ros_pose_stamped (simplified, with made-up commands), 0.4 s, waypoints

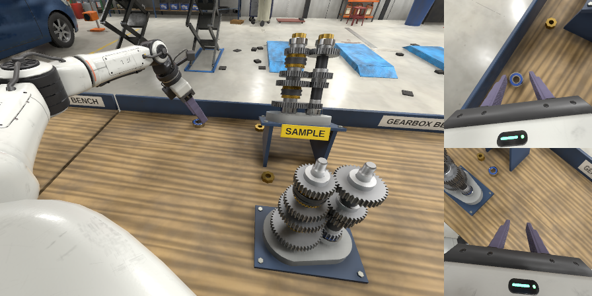R 593 -173 145, 19 41 -89, 91 -41 0, 46. L 592 551 48, 43 -15 -89, -31 -95 1, 63. Base. Head 40 40. Camera 135 55 456, 58 49 -65, 65 -76 0
right_pose: {position: {x: 0.5933, y: -0.1728, z: 0.1449}, orientation: {x: -0.817, y: -0.527, z: -0.196, w: 0.126}}
right_gripper: {position: 0.0455}
left_pose: {position: {x: 0.5922, y: 0.5512, z: 0.0483}, orientation: {x: 0.960, y: -0.152, z: 0.230, w: 0.041}}
left_gripper: {position: 0.0626}
base: {forward: 0.0000, left: 0.0000, turn_left: 0.000}
head: {pan: 0.701, tilt: 0.701}

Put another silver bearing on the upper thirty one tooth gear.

right_pose: {position: {x: 0.5931, y: -0.1729, z: 0.1450}, orientation: {x: -0.817, y: -0.527, z: -0.196, w: 0.127}}
left_pose: {position: {x: 0.5962, y: 0.5577, z: 0.0410}, orientation: {x: 0.961, y: -0.145, z: 0.232, w: 0.036}}
